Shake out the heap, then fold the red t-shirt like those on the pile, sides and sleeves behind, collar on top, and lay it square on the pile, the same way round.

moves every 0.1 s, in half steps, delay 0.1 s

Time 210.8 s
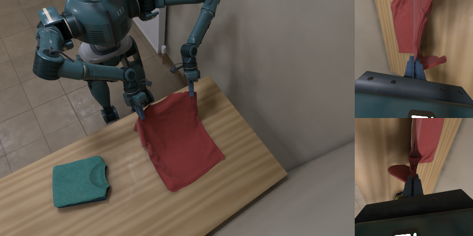C563 R479752374527578444567443452002e406668382 L538752405511577437494564576003e562688504

hold
hold
R499498503
hold
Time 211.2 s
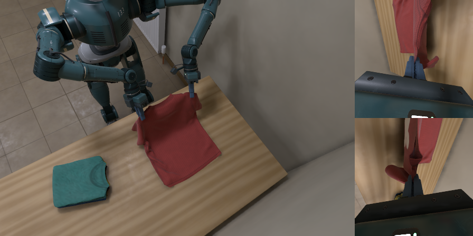C563 R480752372526579444567444452002e406668382 L538753403511577437494564577003e562688503

hold
hold
hold
hold
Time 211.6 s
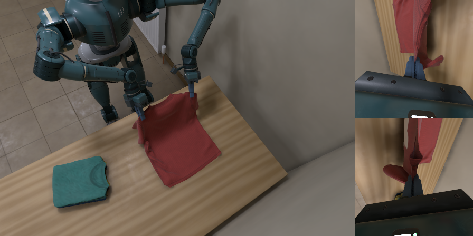C563 R480752372526579444567444452002e406668382 L538753403511577437494564577003e562688503

hold
hold
hold
hold
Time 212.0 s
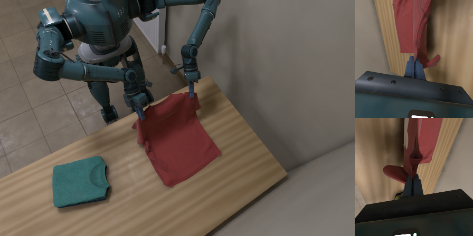C563 R480752372526579444567444452002e406668382 L538753403511577437494564577003e562688503

hold
hold
hold
hold
